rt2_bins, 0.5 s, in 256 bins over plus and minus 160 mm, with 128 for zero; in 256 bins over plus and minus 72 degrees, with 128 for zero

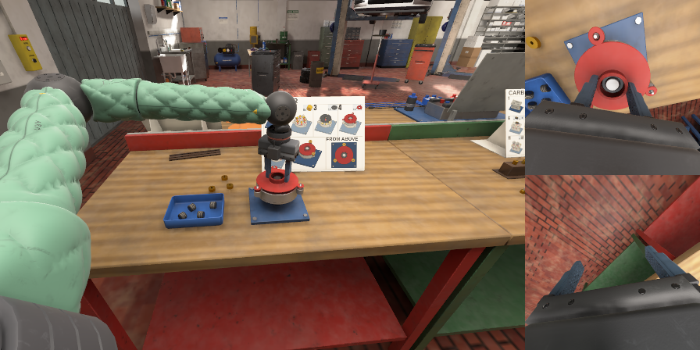R 660 -560 223, 0 0 -100, 0 100 0, 110. L 685 317 115, 0 0 -100, 10 -99 0, 51. Head 31 32. Camera 138 44 504, 72 43 -54, 51 -86 0

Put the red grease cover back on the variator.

0 128 128 128 128 128 128 0 128 128 122 128 128 128 160 128 128
